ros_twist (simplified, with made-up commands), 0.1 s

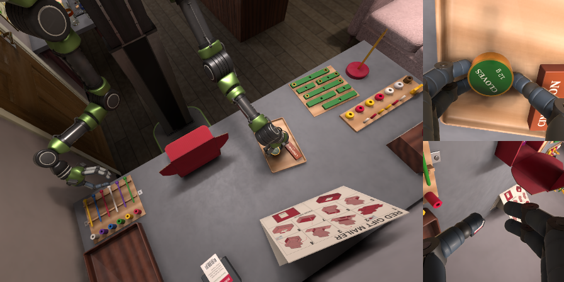R 419 -405 971, 47 75 -46, -36 64 68, 24, tips 0 -21 145, 12 20 146, -12 20 147. L 653 344 802, 7 -1 -100, 9 100 0, 42, tips 0 28 145, 12 -33 146, -12 -30 147. Base. Camera 887 -32 1813, -41 11 -91, 50 86 -11

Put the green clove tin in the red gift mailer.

right_twist: {linear: {x: 0.000, y: 0.000, z: 0.000}, angular: {x: 0.00, y: 0.00, z: 0.00}}
right_gripper: {position: 0.024}
right_thumb: {thumb_x: 0.000, thumb_y: 0.000, thumb_z: 0.000}
right_index: {index_x: 0.000, index_y: 0.000, index_z: 0.000}
right_middle: {middle_x: 0.000, middle_y: 0.000, middle_z: 0.000}
left_twist: {linear: {x: 0.001, y: 0.000, z: 0.108}, angular: {x: 0.00, y: 0.00, z: 0.00}}
left_gripper: {position: 0.027}
left_thumb: {thumb_x: 0.000, thumb_y: 0.000, thumb_z: 0.000}
left_index: {index_x: 0.000, index_y: 0.000, index_z: 0.000}
left_middle: {middle_x: 0.000, middle_y: 0.000, middle_z: 0.000}
cmd_vel: {linear: {x: 0.000, y: 0.000}, angular: {z: 0.00}}
